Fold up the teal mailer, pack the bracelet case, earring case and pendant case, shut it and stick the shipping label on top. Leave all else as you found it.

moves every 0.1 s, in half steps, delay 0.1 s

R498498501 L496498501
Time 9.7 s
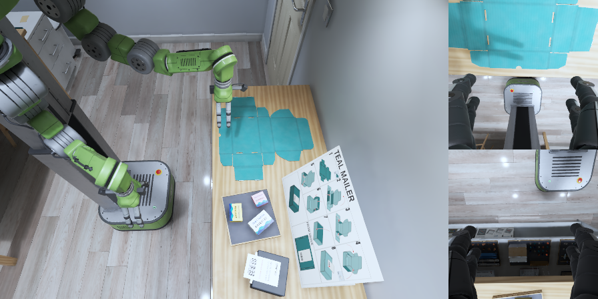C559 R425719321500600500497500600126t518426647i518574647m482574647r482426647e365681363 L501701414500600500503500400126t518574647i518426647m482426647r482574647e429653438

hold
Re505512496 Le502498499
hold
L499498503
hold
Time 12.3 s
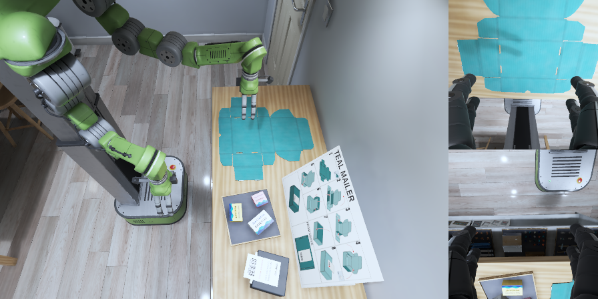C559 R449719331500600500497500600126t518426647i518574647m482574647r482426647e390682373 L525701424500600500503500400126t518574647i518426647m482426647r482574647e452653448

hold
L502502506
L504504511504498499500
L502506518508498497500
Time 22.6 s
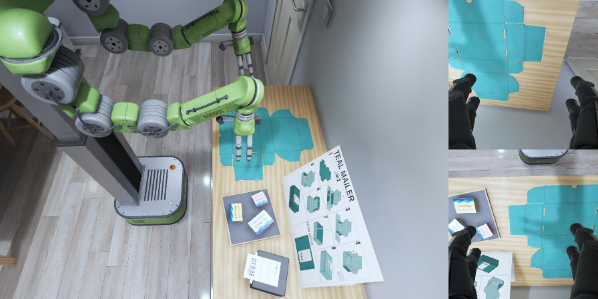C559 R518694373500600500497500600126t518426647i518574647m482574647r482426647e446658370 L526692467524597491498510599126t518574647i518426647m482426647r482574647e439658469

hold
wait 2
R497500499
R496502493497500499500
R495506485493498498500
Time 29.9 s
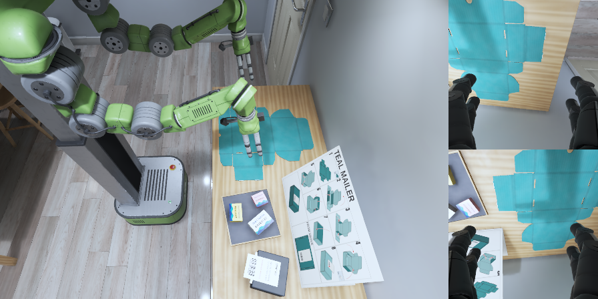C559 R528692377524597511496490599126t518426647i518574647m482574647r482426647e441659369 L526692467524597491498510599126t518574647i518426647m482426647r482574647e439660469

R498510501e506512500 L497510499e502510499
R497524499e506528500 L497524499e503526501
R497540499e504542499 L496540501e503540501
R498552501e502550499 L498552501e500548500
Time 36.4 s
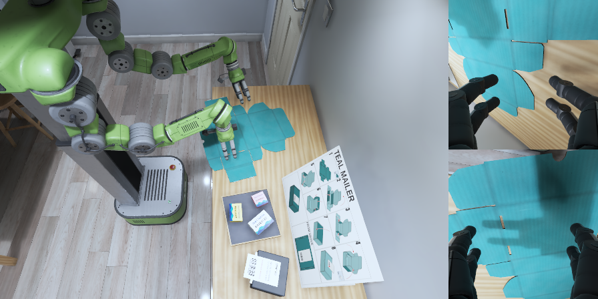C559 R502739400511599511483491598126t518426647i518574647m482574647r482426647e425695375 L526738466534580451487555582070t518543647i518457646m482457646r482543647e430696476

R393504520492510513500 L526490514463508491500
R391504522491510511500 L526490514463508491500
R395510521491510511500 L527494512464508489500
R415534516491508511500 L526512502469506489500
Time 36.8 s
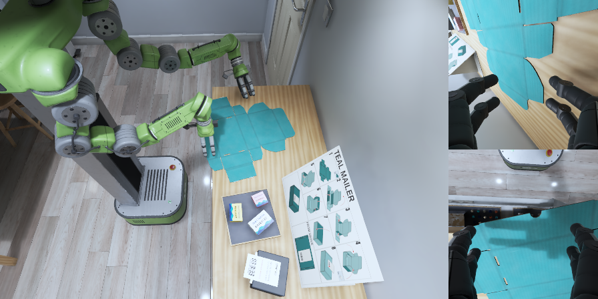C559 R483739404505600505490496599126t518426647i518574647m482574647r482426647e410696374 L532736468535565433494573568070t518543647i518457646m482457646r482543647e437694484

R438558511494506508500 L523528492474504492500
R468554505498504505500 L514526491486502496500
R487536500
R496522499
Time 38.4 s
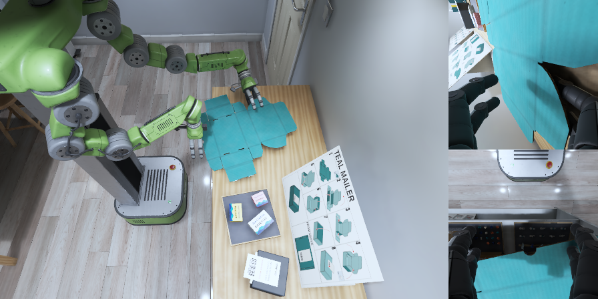C559 R470750406500600500495500600126t518426647i518574647m482574647r482426647e401698372 L541739451536550421501584553070t518543647i518457646m482457646r482543647e446692481

R524454502504492480500 L497498499
R535464505505490471500
R542482507505490466500
R547492507505490465500
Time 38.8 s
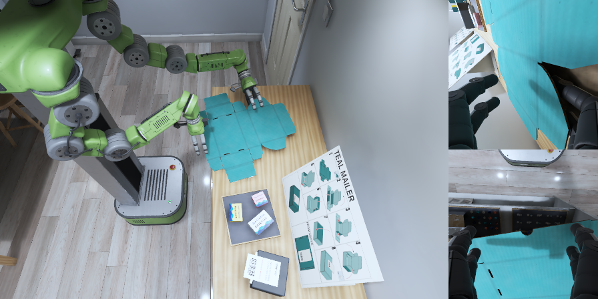C559 R475742407512599503490498600126t518426647i518574647m482573647r482426647e400698371 L541739451536550421501585553070t518543647i518457646m482457646r482543647e446692481

R547496507505488465500
R547496507507488464500
R547494507506488462500
R544496506506490462500
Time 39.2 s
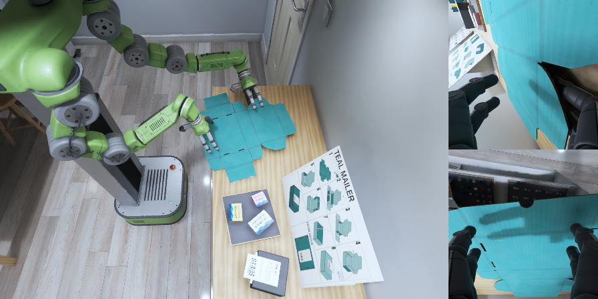C559 R487741409538592510481498598126t518426647i518574647m482574647r482426647e397703370 L541739451536550421501585553070t518543647i518457646m482457646r482543647e446692481

R540498505506490462500
R533502504508492461500
R527508504508494461500
R516514503508496461500
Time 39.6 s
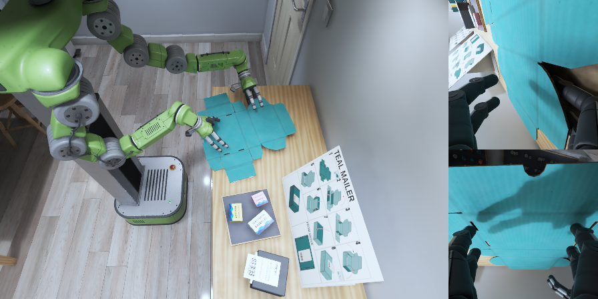C559 R496740411560579517474499597126t518426647i518574647m482574647r482426647e392707367 L541739451536550421501585553070t518543647i518457646m482457646r482543647e446692481

R509518501510498463500
R504522499512500462500 Lr500501500
R502522499510500463500
R498522501506498475500
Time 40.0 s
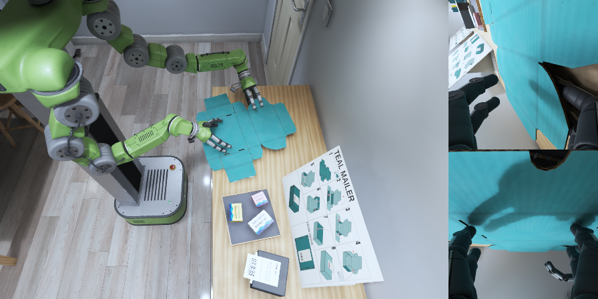C559 R499743411577560522473500596126t518426647i518574647m482574647r482426647e383710363 L541739451536550421501585553070t518543647i518457646m482457646r482543647e446692481

R496520499
R497522499
R497522499 Lr500499500
R497522499t501501500
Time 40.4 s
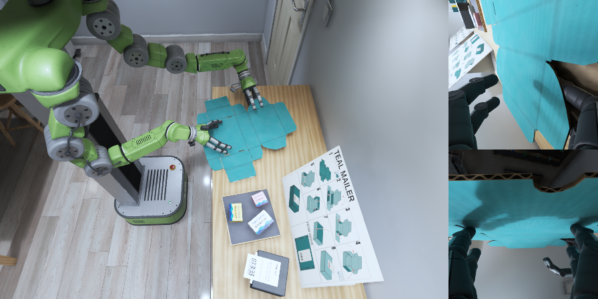C559 R499745412582552524472500596126t518425647i518574647m482574647r482426647e380711361 L541739451536549421501585553071t518544647i518457646m482457646r482544646e446692481

L501498497t500499500
L504494492t500498500
L504490486497500499500
R497518497t503503501 L497484486490504495500t500497500
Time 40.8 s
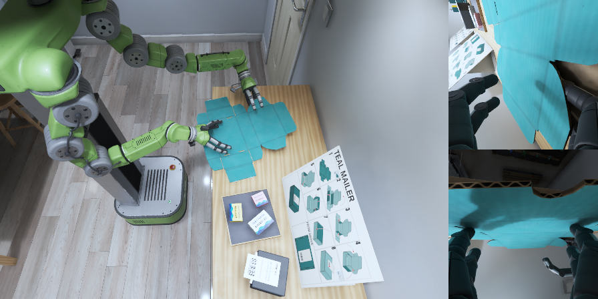C559 R499746412582552524472499596126t517424646i518573647m482574647r482426647e380711361 L542739450536549421501585553072t518545646i518457646m482457646r482544646e446692481

Ri500502500 L492482490481508494500t500496500
Ri500502499 L492486494
Rt503504501 L497492497493502498500r500499500
Lt501495500
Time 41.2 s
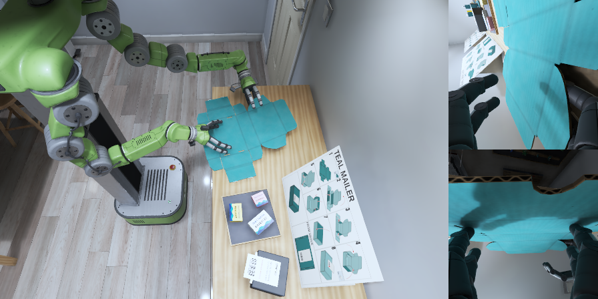C559 R499746412582552524472499596126t518424646i518573647m482574647r482426647e380711361 L541736449535541416506589546072t518545646i518457646m482457646r482544646e447692482

Rt503505502i500503499
L496498495t501499500i500496500m500496500r500502500
L490490491501504497500t500506500i500491500m500491500r500509500
Rt503505502 L485480486502506493500t500513500i500486500m500486500r500517500
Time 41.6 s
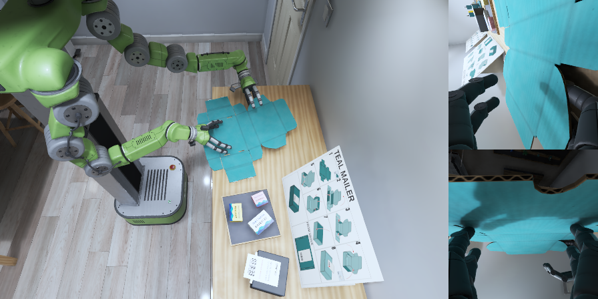C559 R499746412582552524472500596126t518425646i518574647m482574647r482426647e380711361 L540736448534540415507589545074t519545646i518456646m482456646r482544646e447692482

Rt503505502 L482474485501508491500t500520500i500483500m500483500r500524499
L480474486501510491500t500523498i500481500m500481500r500527497
Rt503505502 L480474486501510491500t500520498i500482500m500482500r500527495
Rt503505502 L478476486501508491500t500509500r500519495
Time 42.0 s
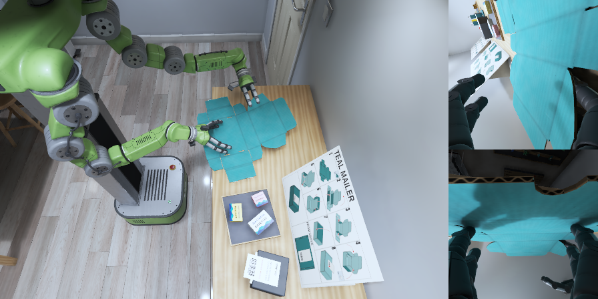C559 R499746412582552524472500596126t518425646i518574647m482574647r482426647e380711361 L537731446532539414516588546120t519571645i518435647m482435647r482573645e444693481

L476478487502510489500i500494500m500494500r500509498
Rt503505502 L473480488504510486500r500499501
L468482488505510484500t500494503r500494504
Rt503506502 L466484486505510484500t500491504r500490505
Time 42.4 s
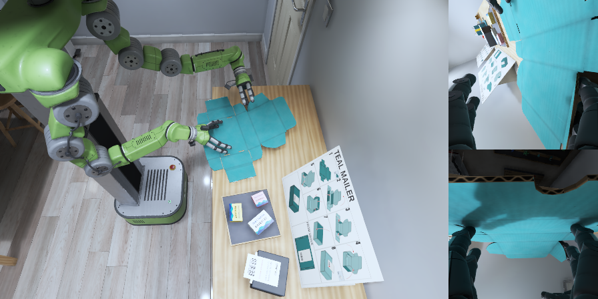C559 R499746412582552524472500596126t518425647i518574647m482574647r482426647e380711361 L532726444530539413526584547126t518581644i518426647m482426647r482587641e440695480

L468484486505512484500t500490504r500492503
L468486486505512484500t500489505r500492503
L463492485504514482500t501488505r500492502
L461496484506516479500t501487505r500493502
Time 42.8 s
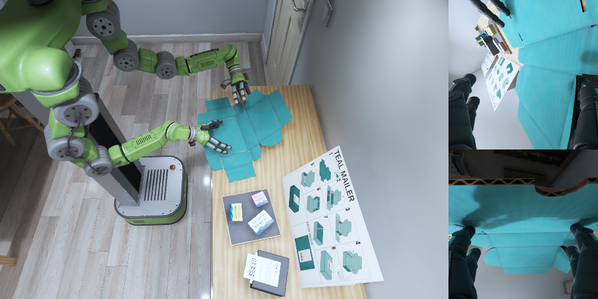C559 R499746412582552524472500596126t519425646i518574647m482574647r482426647e380711361 L526724442529540413539578549126t518580644i518426647m482426647r482579645e434698478

L460500482505516477500t501487505r500493502
Rt502507502 L460502482505516477500t501487504
L458504483506516479500t501487504
L459504485506516479500t502488504
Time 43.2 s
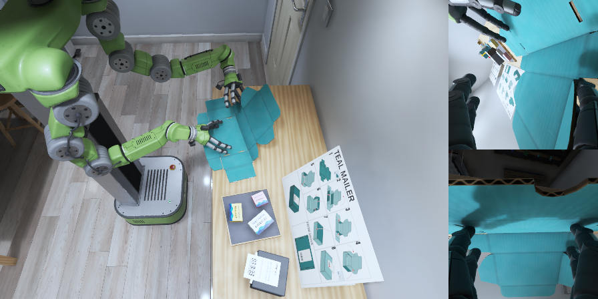C559 R499746412582552524472500596126t519425646i518574647m482574647r482426647e380711361 L518723440526541413558566548126t518575646i518426647m482426647r482572647e428701476

Rt502507502 L463504485504516486500t502490503
L470504487504514494500r500501500
L473502490506512498500t501494502r500502500
L474502492506512498500
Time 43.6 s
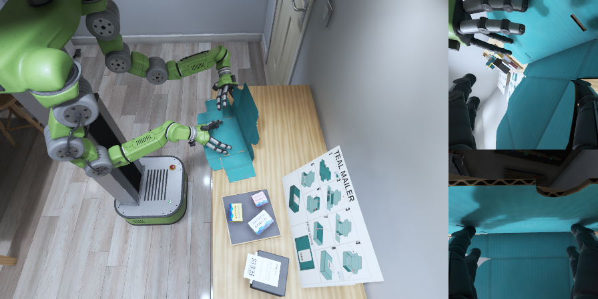C559 R499746411582552523472500596126t519426646i518575646m482574647r482426647e380711361 L511723438522543412568557545126t519569648i518426647m482426647r482572647e423703475

L474504492506512498500t501497501
L475506494506512498500t500498501r500501500
Ri500501500 L470510493506514492500
Rt502507503 L464514493506514485500t500498501
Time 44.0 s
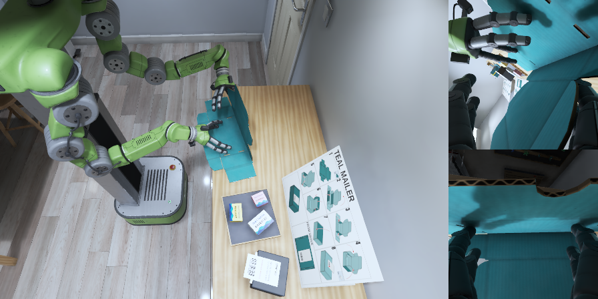C559 R499746411582552524472500596126t519426646i518575646m482574647r482426647e380711361 L507724437517546413573554543126t519571648i518426647m482426647r482574647e422703474

L458518495505516484500t501497501
Ri500500499 L458520495505516484500
L465522497503514484500t501497500
L470524498502510482500t502498500
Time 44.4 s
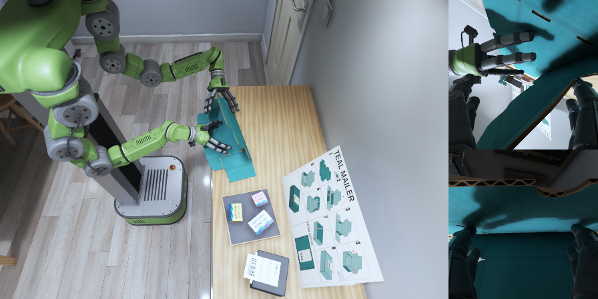C559 R499746411582552524472500596126t518426647i518575646m482574647r482426647e380711361 L498727436514548413584540536126t518573647i518426647m482426647r482574647e416705473

L472526499502510482500
Ri500499501 L473528501502510482500
L469538502503514478500t501499501
Rt503506502 L470542504504514475500t501500500
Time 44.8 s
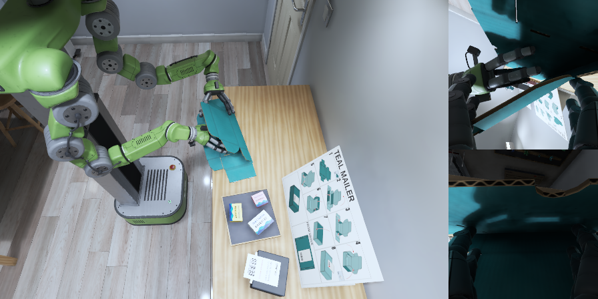C559 R499746411582552523473500596126t518427647i518575646m482574647r482426647e380711361 L493732436514548413592526529126t519572647i518426647m482426647r482574647e410708472

L492516503501502497500
Rt503506501i500498501 L518488498497490522500
L537468498496482537500
L542462500495480540500t503498501
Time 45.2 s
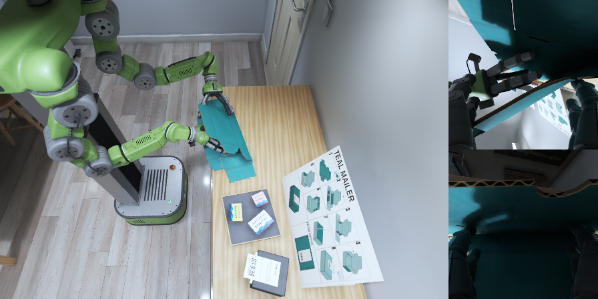C559 R499746411582552524472500596126t518426647i518575646m482574647r482426647e380711361 L493732436514548413592526529126t518574646i518426647m482426647r482574647e408709471

Ri500498501 L545464502493482536500
L546472503493484534500
L548476505493484534500
Ri500498501 L548480509492486532500
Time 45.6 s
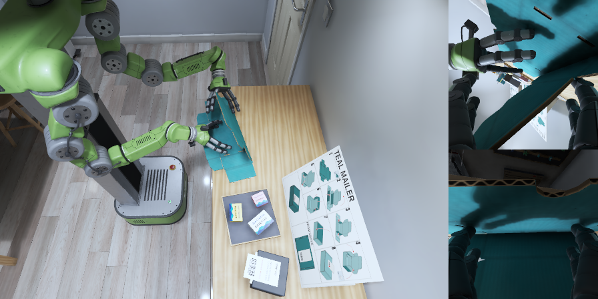C559 R499746412582552524472500596126t518426646i518575646m482574647r482426647e380711361 L501726436513548413580547538126t520573647i518426647m482426647r482574647e418705473

L546486522494490521500
Rt502506503 L541496541500494506500
Ri500497501 L531510566506498494500t499500500
L520520578510500486500t499501500
